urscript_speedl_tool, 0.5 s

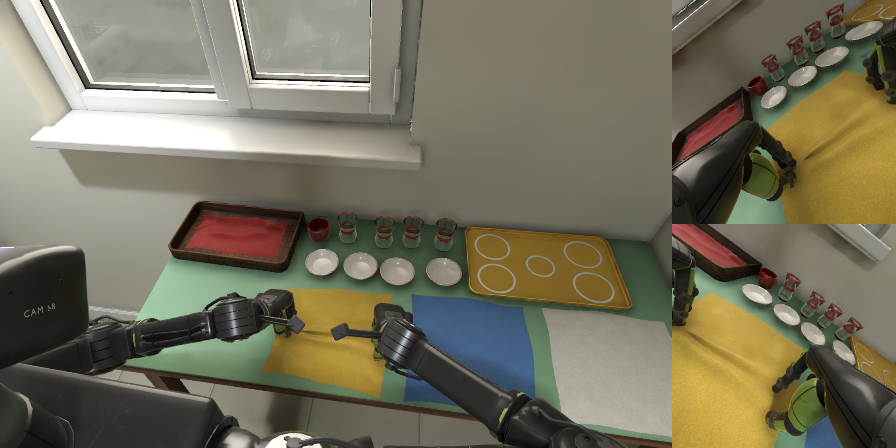R 51 804 440, -12 99 4, 12 -2 99, 38, tips 15 10 124, 23 46 124, 6 80 125, -10 40 65, -21 39 59. L -141 803 476, 12 99 -1, -22 2 -97, 6, tips 15 -31 124, 24 -48 125, 7 -55 126, -10 -40 66, -21 -39 60. Base. Camera 819, -3 71 70, 100 5 0

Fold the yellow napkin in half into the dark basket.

speedl(in_tool([0.000, -0.001, 0.000, 0.00, 0.00, 0.00]), a=5) # right
rq_move(221) # right
set_thumb([-0.001, 0.017, -0.002]) # right
set_index([-0.002, -0.010, -0.002]) # right
set_middle([0.000, -0.013, -0.002]) # right
set_ring([0.000, 0.000, -0.005]) # right
set_little([0.001, 0.000, -0.006]) # right
speedl(in_tool([0.000, 0.001, 0.000, 0.00, 0.00, 0.00]), a=5) # left
rq_move(255) # left
set_thumb([0.002, -0.018, -0.004]) # left
set_index([-0.003, 0.009, -0.004]) # left
set_middle([-0.001, 0.006, -0.005]) # left
set_ring([0.000, -0.002, -0.004]) # left
set_little([-0.001, 0.001, -0.003]) # left
set_base([0.000, 0.000, 0.000])
